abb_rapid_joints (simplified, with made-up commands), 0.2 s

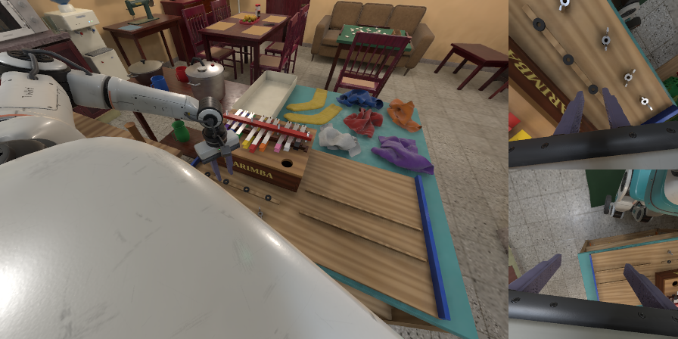R joints 5 135 27 104 -36 102 -150, 304 -319 496, 0 0 -100, 0 100 0, 128. L joints 93 84 -116 120 -101 70 -64, 335 388 78, 0 -1 -100, -98 21 0, 38. Torso joints 383. Base. Head 42 52. Camera 126 50 586, 46 41 -78, 67 -74 0
T_ROB_R: MoveAbsJ [5.5,135.5,26.8,104.3,-36.4,102.2,-150.2], v10, fine, tool0;
T_ROB_R: g_MoveTo 128.0;
T_ROB_L: MoveAbsJ [93.4,83.7,-116.2,119.9,-101.2,70.1,-64.0], v10, fine, tool0;
T_ROB_L: g_MoveTo 38.1;
Set_torso [383.2];
Set_base [0.0,0.0,0.0];
Set_head [41.9,51.6];

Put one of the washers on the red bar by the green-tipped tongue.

T_ROB_R: MoveAbsJ [5.4,135.4,26.8,104.5,-36.5,102.0,-150.2], v10, fine, tool0;
T_ROB_L: MoveAbsJ [92.3,82.2,-118.5,118.1,-102.4,66.8,-63.8], v80, fine, tool0;
Set_torso [384.4];
Set_head [41.8,51.6];
